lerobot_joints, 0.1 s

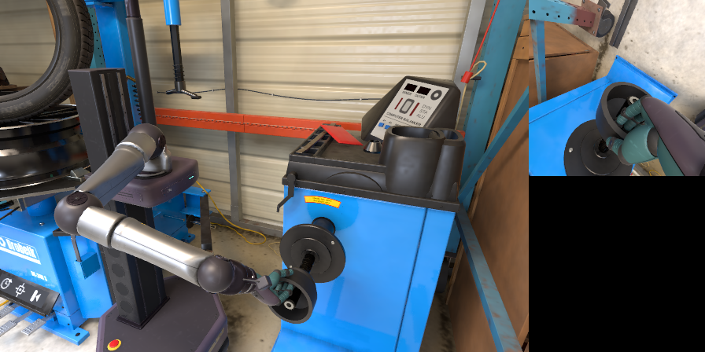R joints 75 103 76 78 136 -49 -106, 595 -117 751, 30 95 -3, 33 -13 -94, 1, tips 18 40 123, 21 59 125, 5 53 125, -12 57 120, -27 63 109. Torso joints 619. Camera 786 -745 1304, -36 85 -38, 92 38 0
{"j1.pos": 75.2, "j2.pos": 102.7, "j3.pos": 76.0, "j4.pos": 78.4, "j5.pos": 135.8, "j6.pos": -49.5, "j7.pos": -105.9, "grip.pos": 2, "thumb_x.pos": 18.0, "thumb_y.pos": 39.9, "thumb_z.pos": 123.4, "index_x.pos": 21.1, "index_y.pos": 59.5, "index_z.pos": 125.2, "middle_x.pos": 4.5, "middle_y.pos": 53.4, "middle_z.pos": 125.3, "ring_x.pos": -12.0, "ring_y.pos": 56.6, "ring_z.pos": 120.5, "little_x.pos": -27.0, "little_y.pos": 63.0, "little_z.pos": 109.0, "t1.pos": 618.7}

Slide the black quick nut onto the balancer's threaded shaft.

{"j1.pos": 74.3, "j2.pos": 102.5, "j3.pos": 74.9, "j4.pos": 82.4, "j5.pos": 134.3, "j6.pos": -45.2, "j7.pos": -102.5, "grip.pos": 0, "thumb_x.pos": 17.2, "thumb_y.pos": 78.0, "thumb_z.pos": 100.4, "index_x.pos": 19.6, "index_y.pos": 36.3, "index_z.pos": 114.3, "middle_x.pos": 4.9, "middle_y.pos": 44.3, "middle_z.pos": 121.2, "ring_x.pos": -11.4, "ring_y.pos": 50.4, "ring_z.pos": 117.9, "little_x.pos": -27.0, "little_y.pos": 62.3, "little_z.pos": 109.0, "t1.pos": 619.8}
